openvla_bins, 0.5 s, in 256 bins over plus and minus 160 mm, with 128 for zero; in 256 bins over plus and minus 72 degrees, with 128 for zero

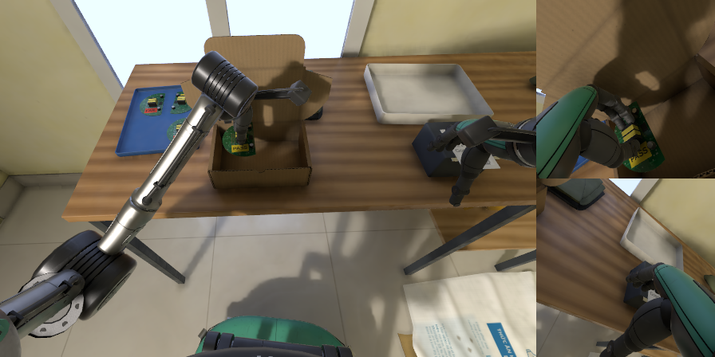R 313 -14 436, 2 58 82, 10 -81 57, 96, tips 15 -12 123, 21 106 124, 4 106 125, -13 107 122, -28 104 102. L -58 -98 526, -6 54 84, 7 84 -54, 22, tips 16 -27 124, 23 -65 125, 6 -64 125, -10 -41 58, -21 -41 52. Base. Head 6 47. Camera 1264, -1 -57 -82

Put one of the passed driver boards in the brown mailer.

128 128 128 128 128 128 255 128 128 128 128 128 128 128 128 128 128 128 128 128 128 128 196 126 133 129 127 134 22 127 134 129 128 126 129 128 125 129 128 128 131 128 128 130 128 128 128 128 128
